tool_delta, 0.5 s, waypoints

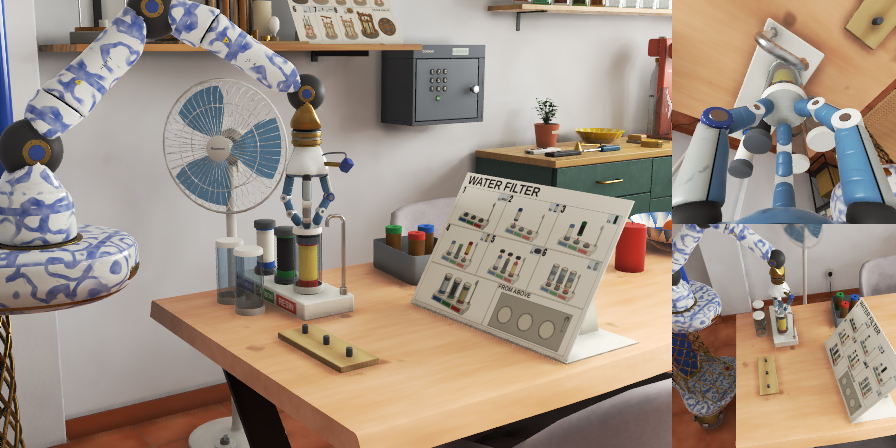R -59 331 1656, 0 100 0, -85 0 -53, 24, tips 0 -21 147, 17 11 147, -17 11 147. Base. Camera 519, 0 20 98, 100 0 0

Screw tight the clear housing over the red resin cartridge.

R500500495500500389499t500500500i500499499m500500500 B500500500
